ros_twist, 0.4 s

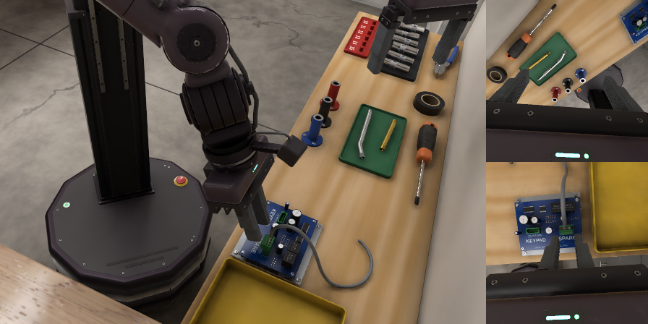R 595 105 58, 27 27 -92, 71 -71 0, 22. L 493 368 233, 0 0 -100, 0 -100 0, 110. Camera 929 -106 576, -63 32 -71, 36 93 11

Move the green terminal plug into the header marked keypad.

right_twist: {linear: {x: 0.000, y: 0.001, z: -0.020}, angular: {x: 0.00, y: 0.00, z: 0.00}}
right_gripper: {position: 0.022}
left_twist: {linear: {x: 0.000, y: 0.000, z: 0.000}, angular: {x: 0.00, y: 0.00, z: 0.00}}
left_gripper: {position: 0.110}
